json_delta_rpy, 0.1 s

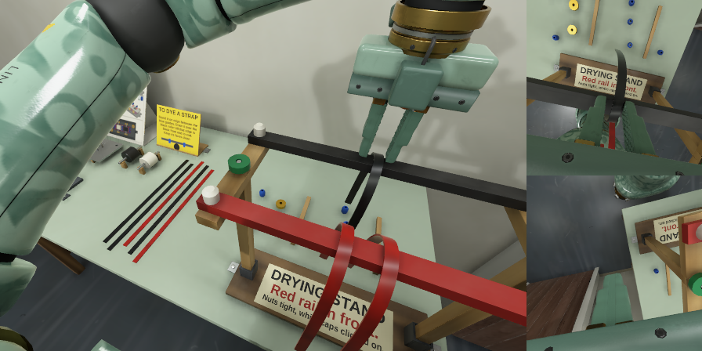R 324 -300 1161, 1 -1 -100, 1 100 -1, 0. L 439 -19 1158, 1 0 -100, -1 -100 0, 22. Base. Head 22 43. Camera 158 30 1339, 67 27 -69, 37 -93 0

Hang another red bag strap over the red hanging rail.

{"left": {"position": {"x": 9.0, "y": 15.0, "z": 3.2}}}
